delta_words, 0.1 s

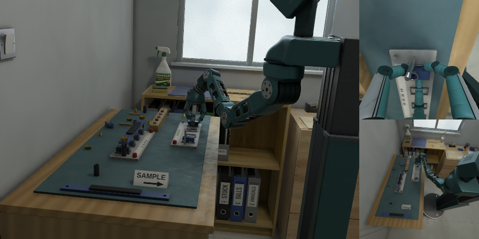R 92 516 1802, -5 100 -1, 80 4 -60, 29, tips 0 -22 152, 18 10 151, -23 13 153. Base. Camera 1409, 1 27 96, 100 -5 0

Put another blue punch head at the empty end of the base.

R down 1 near 1 close 15t500502499i496498498m509494496 B500500500
